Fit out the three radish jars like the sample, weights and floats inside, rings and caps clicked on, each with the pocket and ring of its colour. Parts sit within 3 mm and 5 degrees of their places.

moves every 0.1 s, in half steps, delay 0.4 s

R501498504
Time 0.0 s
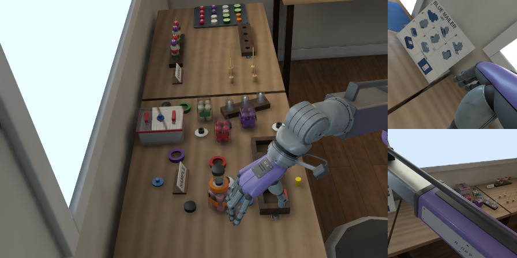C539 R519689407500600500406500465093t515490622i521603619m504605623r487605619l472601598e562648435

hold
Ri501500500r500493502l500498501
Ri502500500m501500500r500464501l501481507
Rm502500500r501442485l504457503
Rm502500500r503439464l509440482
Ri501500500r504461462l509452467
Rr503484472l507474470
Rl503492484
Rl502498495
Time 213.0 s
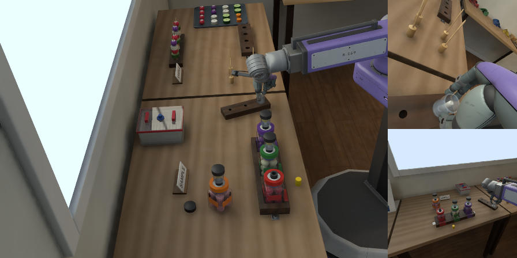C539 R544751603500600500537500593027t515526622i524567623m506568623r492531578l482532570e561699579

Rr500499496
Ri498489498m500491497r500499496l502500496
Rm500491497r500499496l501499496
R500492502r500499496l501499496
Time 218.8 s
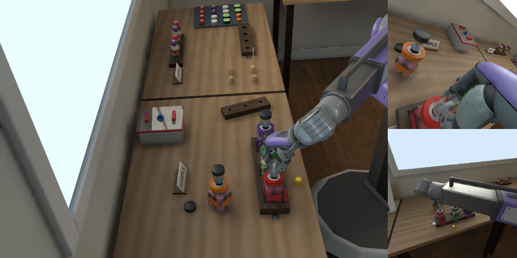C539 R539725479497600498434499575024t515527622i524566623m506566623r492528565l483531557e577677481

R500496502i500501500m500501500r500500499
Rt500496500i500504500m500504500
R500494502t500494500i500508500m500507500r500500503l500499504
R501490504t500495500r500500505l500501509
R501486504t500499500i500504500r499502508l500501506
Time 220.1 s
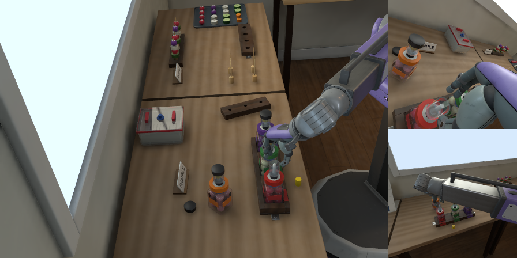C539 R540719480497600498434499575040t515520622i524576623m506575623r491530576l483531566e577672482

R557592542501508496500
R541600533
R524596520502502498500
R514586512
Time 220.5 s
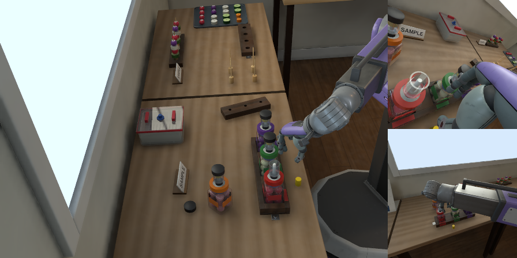C539 R553726489498600499439500579040t515520622i524576623m506575623r492531578l482532570e587677490

R505562505
R501540504
R501518504
R500504502
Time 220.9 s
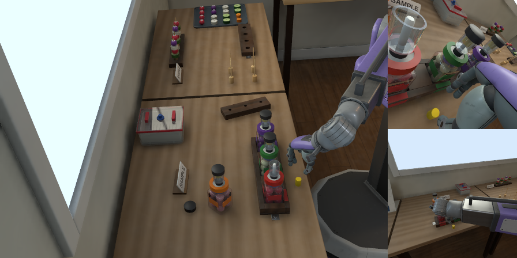C539 R561746495500600500441500581040t515520622i524576623m506575623r492532578l482532570e595693496

hold
hold
R500498502500502500500
hold
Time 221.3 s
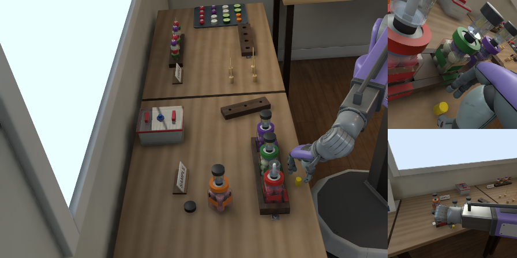C539 R562754495500600500441500581040t515520622i524576623m506575623r492532578l482532570e595701496

hold
R501506504t500504500i500491500m500496500
R501516504t500507500i500488500m500493500
R501520504t500510500i500489499m500490500
R501518504t500511500i500491499m500489500
R500512502t500511500i500494499m500489500
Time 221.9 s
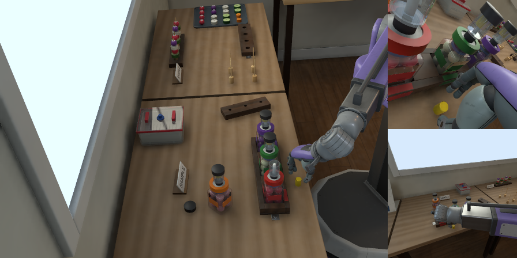C539 R562754495500600500442500581040t515520622i524576623m506575623r492532578l482532570e595701496

R500508502t500504500m500495500
Rt500501499i499500500m500499499
Rt501506497i499498499m500498498r500499498l500500499
Rt502512495i499496499m500495497r500499496l501499497
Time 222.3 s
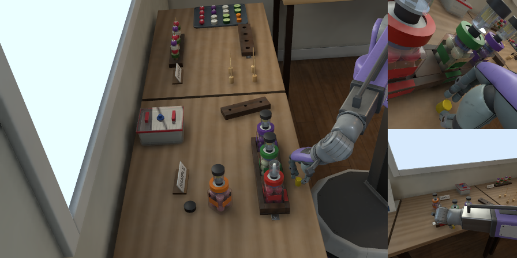C539 R562758496500600500442500581019t515530622i524563623m506565623r492532578l482532570e595704496

Rt502513495i499494499m500494498l502499496
Rm500494498r500499496l502499496
Ri499493498r500499496l502500496
Rr500499496l501499496
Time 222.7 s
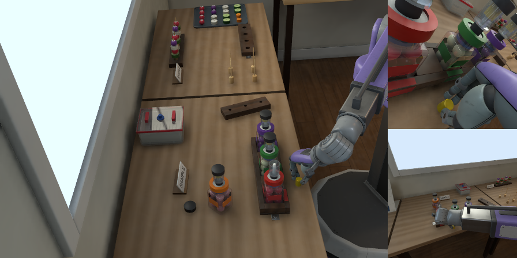C539 R562759496500600500442500581013t515533622i524561623m506561623r492531578l482532570e595705496

Rr500499496l501499496
Rr500499496l501499496
R500492502r500499496
R500480502r500499496
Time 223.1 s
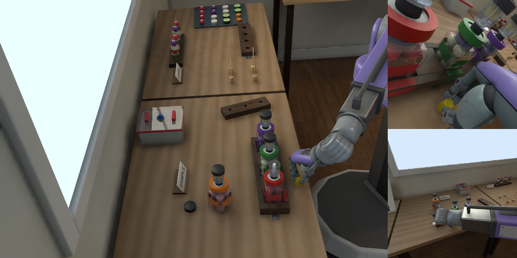C539 R562759496500600500442500581011t515535621i524561623m506561623r492530574l483531565e595705496

R498456502t501510497r500499496l500501499
R496430501500498500500
R493404497500492500500
R488390492500486500500t501511496r500500497l500501499
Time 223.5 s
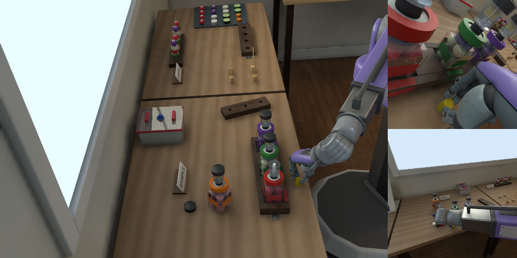C539 R562758495500600500442500581011t515534621i524561622m506561623r492529570l484530560e595705496

R479384486500478500500
R470388481500472500500
R465402476500464500500
R462418473498460502500r500501498
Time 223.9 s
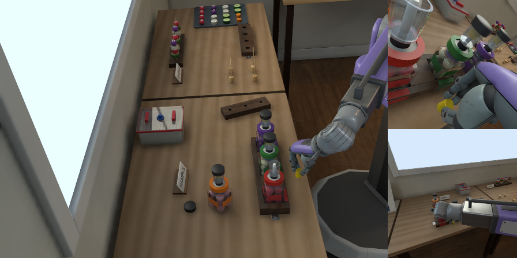C539 R561746495500600500440500580011t515534621i524560622m506560622r492528567l484530558e595695496

R460438471498460502500
R460452471500458500500
R460464471500458500500
R460472471498458502500
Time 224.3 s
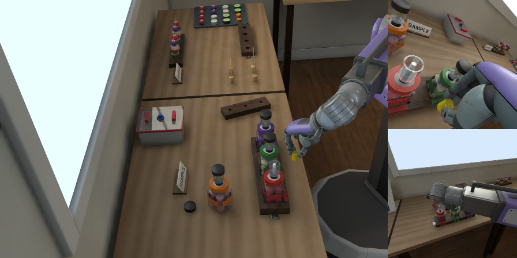C539 R556724491501600500426500567011t515534621i524560622m506560623r492528565l483531557e593676496

R460484473498460502500
R460494473498460500500
R470506479498468500500
R484516489498482500500
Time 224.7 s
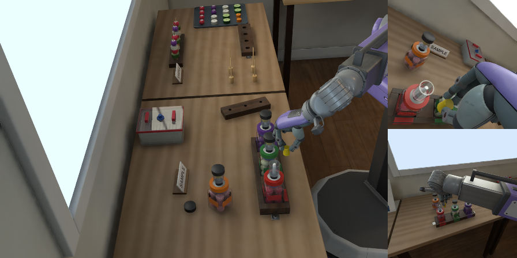C539 R548713485501600501410500543011t515534621i524560622m506560623r492529564l483531556e589668496

R495518497
R500510502498498500500
hold
R501498504
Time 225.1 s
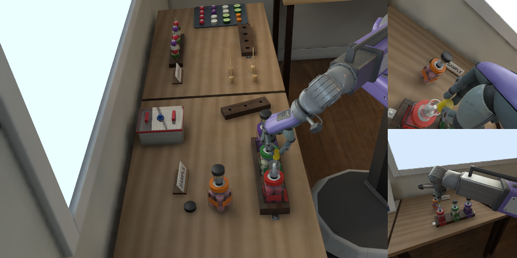C539 R540712479500600500402500518011t515534621i524560622m506560623r492529564l483531556e583666497

hold
hold
R500502502502500502500
R501508504503500504500
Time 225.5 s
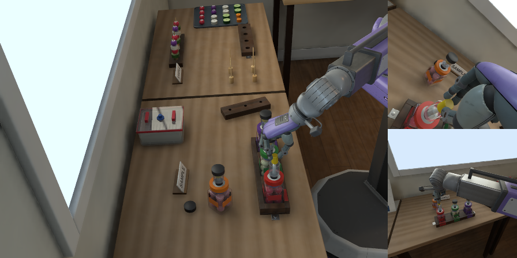C539 R539715478500600500401500515011t515534621i524560622m506560623r492529564l483531556e583669498

R501510504503500504500
R500510502
R500510502
R500512502
R500510502
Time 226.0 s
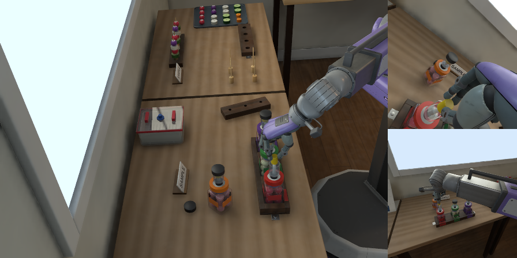C539 R539715478499600501401499515011t515534621i524560622m506560623r492529564l483531556e583669497

R500510502
R501506504
R501502504
hold
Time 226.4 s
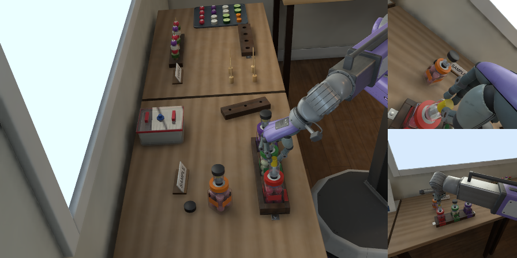C539 R539718479499600501401498515011t515534621i524560622m506560623r492529564l483531556e583672497

hold
Rt500505499i499497500m500497499
Rt501500500i500501500m500499500r500500499
R500496502t500499500m500501500r499500500
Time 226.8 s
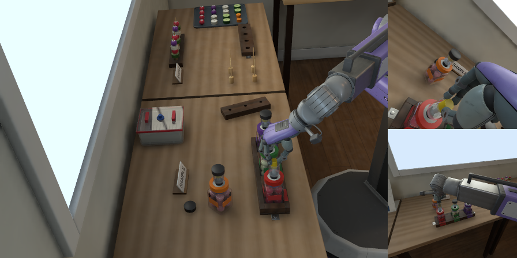C539 R539720479499600501401498515011t515534621i524560622m506560623r492529564l483531556e583673497

Rr499500500
Rt500500499i500501500m500501500r500500499
Rt500499500i500501500m500501500r501500500
Rt500495500i501508500m500506500l500500501
Rt500491500i500510500m500510500r500500503l500500502
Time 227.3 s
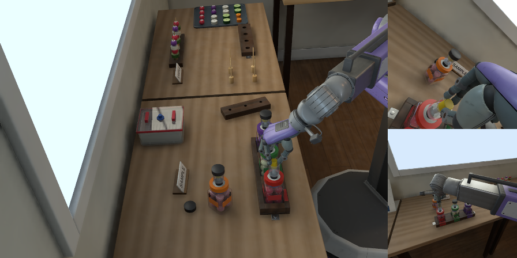C539 R539720479499600501401498515014t515532622i524562623m506561623r492529565l483531556e583673497

R500494502t500489500i500513500m500512500r499501509l499500509
R500488502t500488500i499512500m500512500l499500506
R494476503500496500500t500489500i499512500m500511500r499501506l499501509
R484468503500492500500i500507500m500507500r499502505l500501506
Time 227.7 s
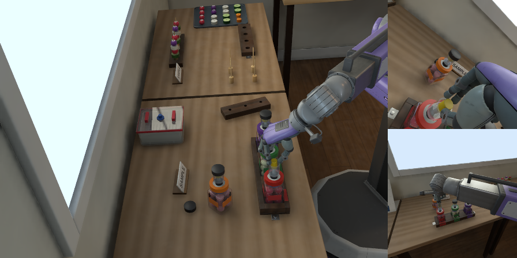C539 R539720479499600501401498515018t515531622i524564623m506564623r493529565l483531557e583673497

R460462504500480500500i500503500l500501506
R440464503500468500500
R423468504500462500500i500499500r500500501
R420476505498460500500
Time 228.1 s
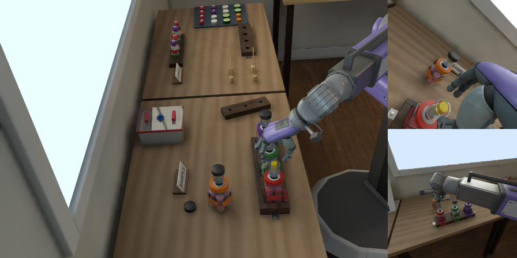C539 R538717479499600501401498514047t515517622i524580623m506579623r492530574l482531564e583671497

R420482505498458500500
R422488505498458500500
R422494505498458500500
R422500505498460500500
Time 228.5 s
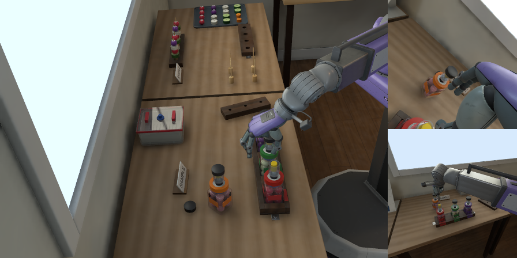C539 R528711479499600502400499495054t515513622i524583623m506582623r491531578l482532570e573665501

R420508507500460500500
R420516507500460500500
R422526505498460500500
R423534504498460500500
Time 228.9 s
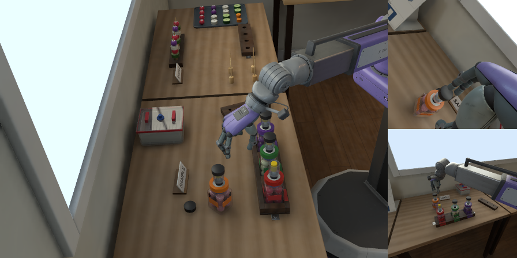C539 R511708479499600501406499466053t515513622i524582623m506582623r491531578l482532570e556663507

R422550505498460500500
R424566506500460500500
R432582505500464500500
R442596505500470500500
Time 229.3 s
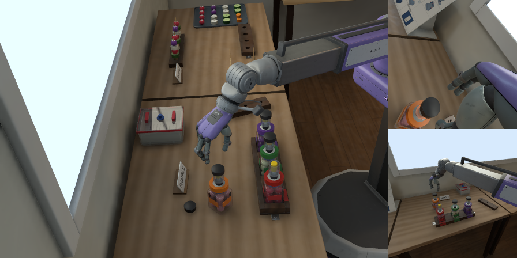C539 R495712480499600501420500441053t515513622i524582623m506582623r491531578l482532570e536665512

R458606504498478500500
R470608504498484500500
R484598503500490500500
R493586503
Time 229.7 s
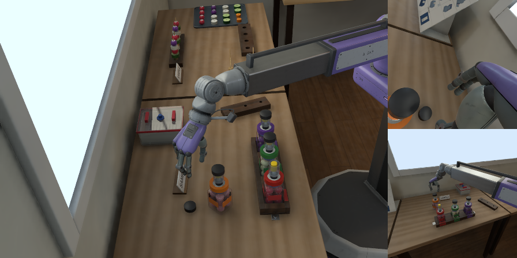C539 R479725480500600501439501421053t515513622i524582623m506582623r491531578l482532570e516677516

R498562502500498500500
R500540502
R500518502
hold
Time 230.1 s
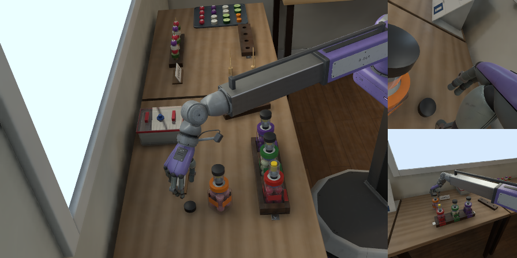C539 R472747480500600500450500414053t515513622i524582623m506582623r491531578l482532570e506696517

hold
hold
hold
hold
